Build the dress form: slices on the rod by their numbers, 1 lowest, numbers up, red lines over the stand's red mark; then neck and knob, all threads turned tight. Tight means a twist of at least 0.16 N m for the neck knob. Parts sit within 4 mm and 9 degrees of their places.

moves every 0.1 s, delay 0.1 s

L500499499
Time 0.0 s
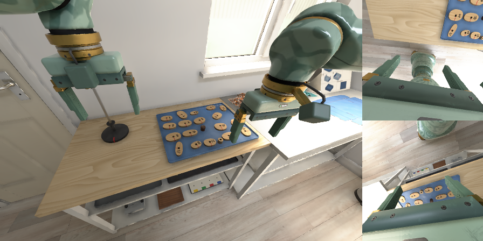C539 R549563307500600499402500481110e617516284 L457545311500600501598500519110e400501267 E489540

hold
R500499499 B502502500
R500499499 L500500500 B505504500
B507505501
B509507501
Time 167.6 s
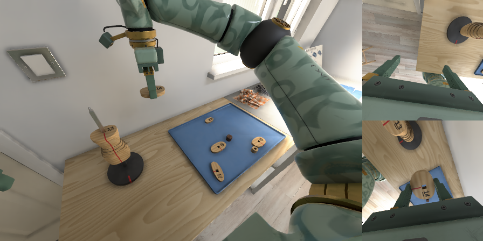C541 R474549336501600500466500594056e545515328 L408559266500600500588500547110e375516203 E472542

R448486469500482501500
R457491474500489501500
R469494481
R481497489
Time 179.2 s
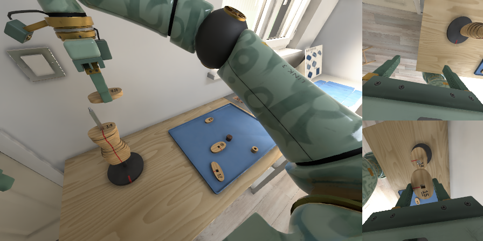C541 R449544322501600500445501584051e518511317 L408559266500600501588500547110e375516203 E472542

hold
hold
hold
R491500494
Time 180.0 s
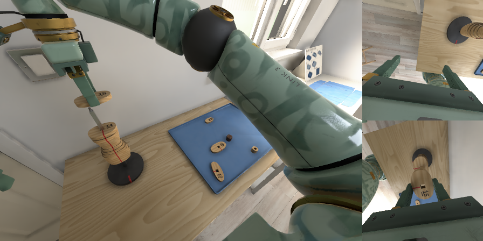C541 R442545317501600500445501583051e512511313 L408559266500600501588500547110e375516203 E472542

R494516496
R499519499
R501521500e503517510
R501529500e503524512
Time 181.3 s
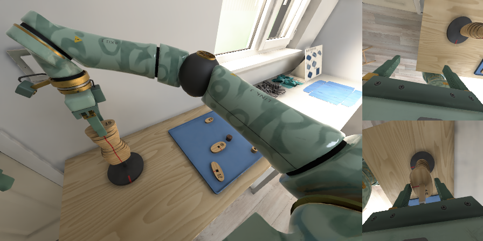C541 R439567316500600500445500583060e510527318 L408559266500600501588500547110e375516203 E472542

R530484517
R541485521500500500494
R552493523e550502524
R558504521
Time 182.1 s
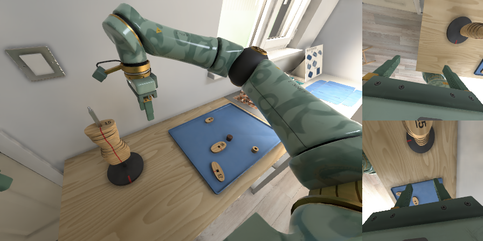C541 R475566330499600501444499583054e545528332 L408558265500600501588500547110e375516202 E472542

R557529510
R557531509e555524495
R556533509e554523490
R555535508500501499500
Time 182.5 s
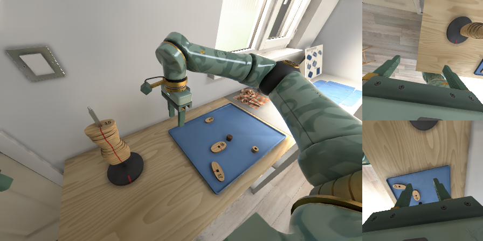C541 R498578334499600500445499583054e570537332 L408558266500600501588500547110e375516202 E472542

R554535507
R553537507
R551538507
R549539506
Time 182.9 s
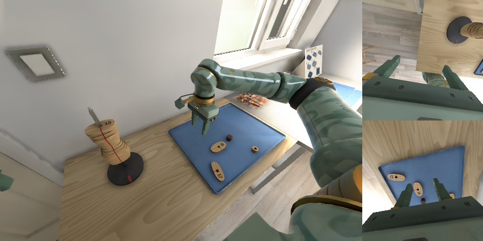C541 R521593338500600500445500584054e592545325 L408558266500600501588500547110e375516203 E472542

R546540505
R541539505
R532532504
R522524503
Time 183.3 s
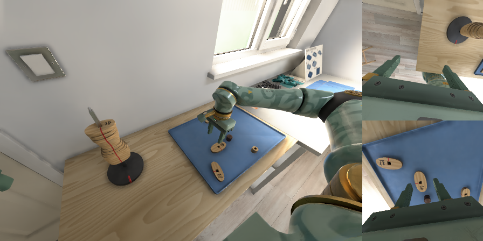C541 R540610340500600500445500584054e607548314 L408558266500600501588500547110e375516203 E472542

R512515502
R506509501
R503504500
hold
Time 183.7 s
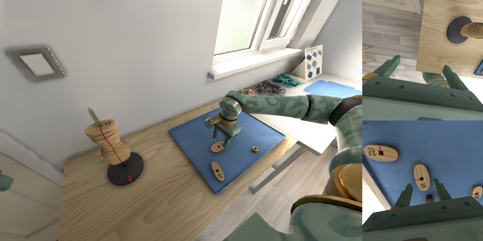C541 R546617341500600500445500584054e610549311 L408558266500600501588500547110e375516203 E472542

hold
hold
hold
R500508499
R500517499500501500500
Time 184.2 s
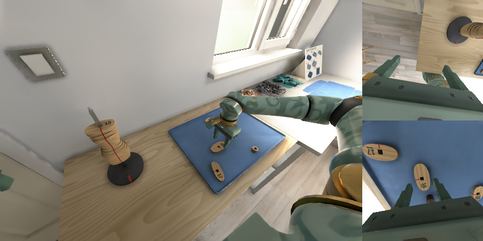C541 R546618341500600500445500584054e611549310 L408558266500600501588500547110e375516203 E472542

R500522499
R500521500
R500516500
R500512499
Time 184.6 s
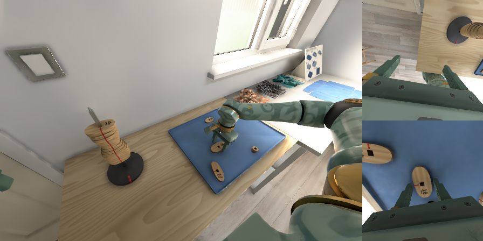C541 R546627341500600500446500584054e609552311 L408558266500600501588500547110e375516203 E472542

R500506499
hold
hold
R500499500500500500489
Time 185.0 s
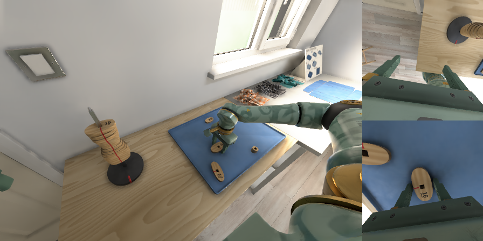C541 R546629341500600500446500584054e609553311 L408558266500600501588500547110e375516203 E472542

hold
hold
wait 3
R500488499
R499474499
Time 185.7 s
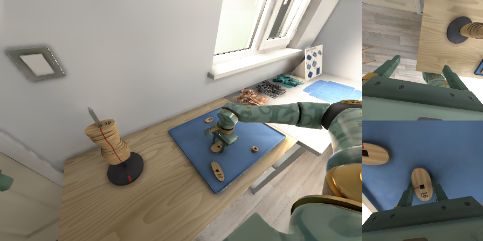C541 R546629341500600500446500584045e609553312 L408558266500600501588500547110e375516203 E472542

R493459499
R485448499
R475443499
R468442498
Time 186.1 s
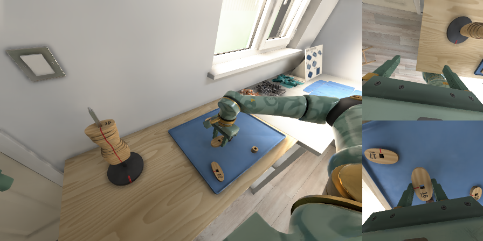C541 R543614341500600500446500584045e609549312 L408558266500600501588500547110e375516203 E472542

R461444497
R457447497
R453450496e458480527
R451452495
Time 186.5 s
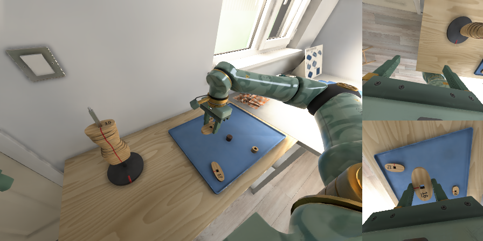C541 R528591340500600500446500584045e598544321 L408558266499600501588500547110e375516203 E472542

R450454494
R448456493
R447459493500499501500
R446460492
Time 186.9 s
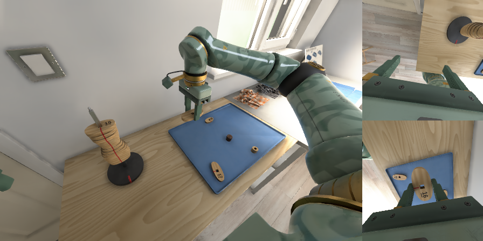C541 R507572338501600500446500584045e577534330 L408559266499600501588500547110e375516203 E472542

R445462491
R444465489
R443468488
R442470486
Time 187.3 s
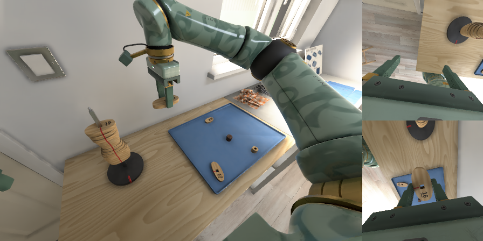C541 R484556335501600500445501584045e553522331 L408559266499600501588500547110e375516203 E472542

R443475483500499501500e443481481
R446480482e445486479
R456487483e456492480
R468494486
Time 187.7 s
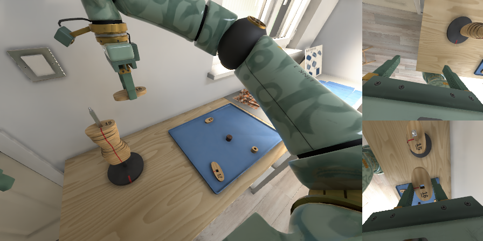C541 R460545328501600499445501583045e529513324 L408559266499600501588500547110e375516203 E472542

R480497490
R489499494
hold
R499500499
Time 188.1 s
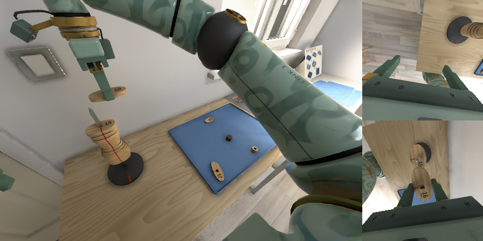C541 R450544323500600500445500583045e519512318 L408559266500600501588500547110e375516203 E472542

hold
hold
hold
R491499494
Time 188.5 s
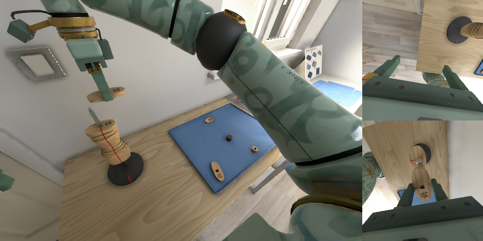C541 R450544323500600500445500583045e518512318 L408559266500600501588500547110e375516203 E472542

R482500488
R476501483
R476503483
R483508488
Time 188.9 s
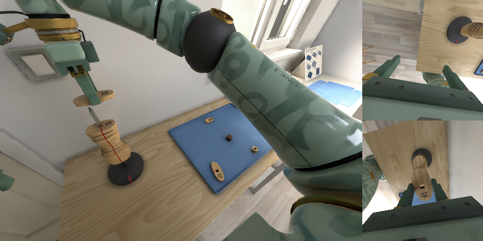C541 R442544318500600500445500583045e512512314 L408559266500600501588500547110e375516203 E472542

R491514494
R497518498
R500520499
R501526500
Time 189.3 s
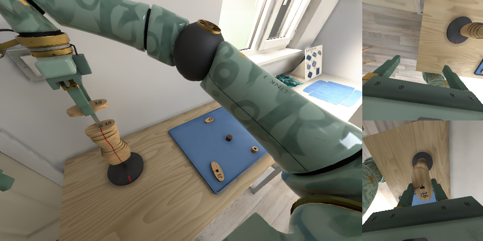C541 R439551316500600500445500583045e508515312 L408559266500600501588500547110e375516203 E472542

R501532500e502526512
R500531500
R500524500500500500510
R500512500
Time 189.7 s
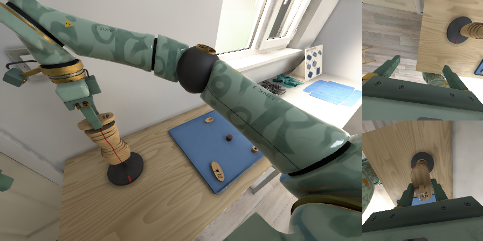C541 R439562316500600500445500583046e509524316 L408558266500600501588500547110e375516202 E472542

hold
hold
hold
hold
R509493505
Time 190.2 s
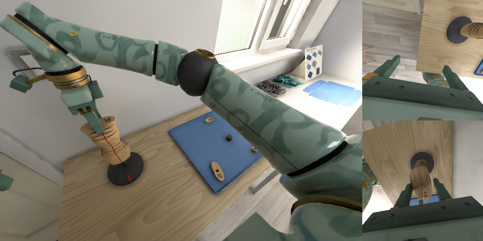C541 R439565316500600500445500583055e509526317 L408558266500600501588500547110e375516203 E472542

R519487511
R534484518500504500500
R546486520500508500491
R557495518500515500500
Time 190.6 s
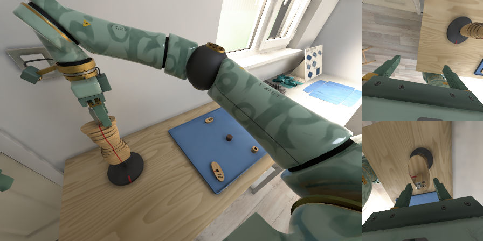C541 R446561320500600500446500584055e517523321 L408559266500600501588500547110e375516203 E472542

R563506513500521499500e559516525
R565515507499526499500
R565521504499529499500
R564525501499532499500
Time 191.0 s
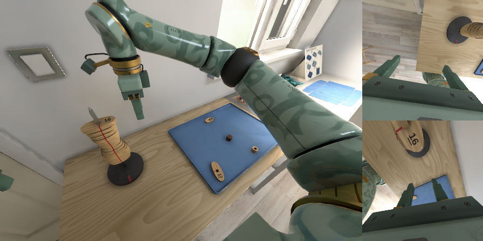C541 R471562326499600500471499596046e540529331 L408559266500600501588500547110e375516203 E472542

R562528499499534499500e561524503
R561530498500535499500e561525497
R560532497500536499500
R560534496499537499500
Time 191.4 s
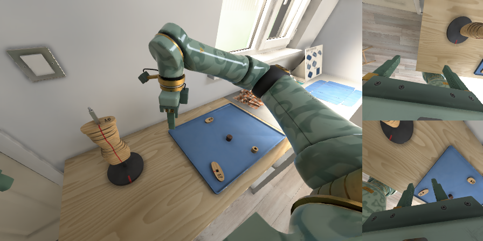C541 R497573326499600500518500598046e566540333 L408559266500600501588500547110e375516203 E472542

R559535495499537499500
R558536495500536499500
R557538495500534499500
R556540495500532499500
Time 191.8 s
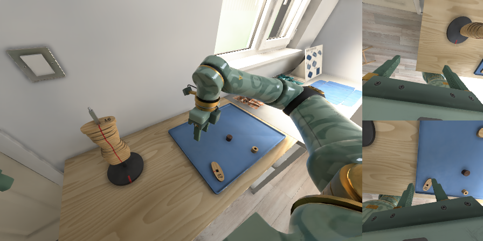C541 R521588325499600500565500576046e591551324 L408559266500600501588500547110e375516203 E472542

R554541495500530499500
R551541495500526500500
R546540496501522500500
R536533497501516499500
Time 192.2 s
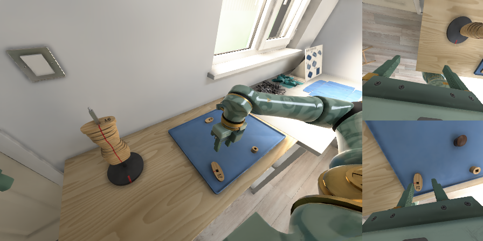C541 R543605323500600500591501541046e614550306 L408559266500600501588500547110e375516203 E472542

R525526498500510499500
R515517499500505500500
R509510500
R504504500
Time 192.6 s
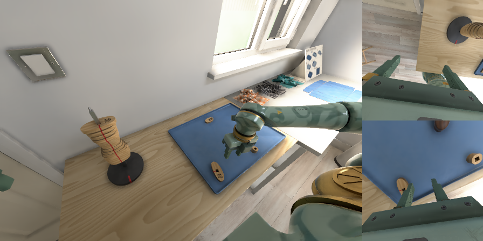C541 R555617322500600500597500524046e621544298 L408559266500600501588500547110e375516203 E472542

hold
hold
hold
B500504500
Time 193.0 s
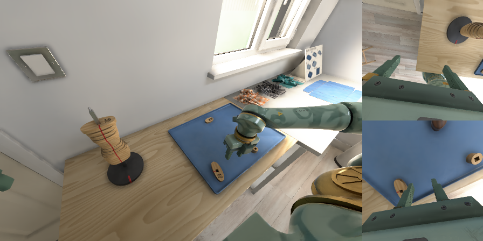C541 R556618322500600500597500524046e621543298 L408559266500600501588500547110e375516203 E472542

B499515500
B497528500
B496537500
B497539500
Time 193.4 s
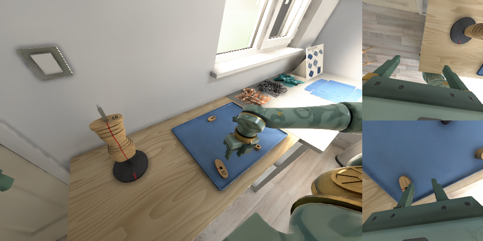C542 R555618322500600500597500524046e623543299 L408558266499600500588500547110e376516204 E472542

B497533500
B498520500
hold
hold
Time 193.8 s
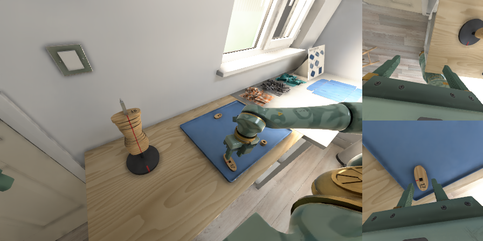C541 R556618322500600500597500524046e622543298 L408559266500600501588500547110e375516203 E472542

hold
hold
hold
hold
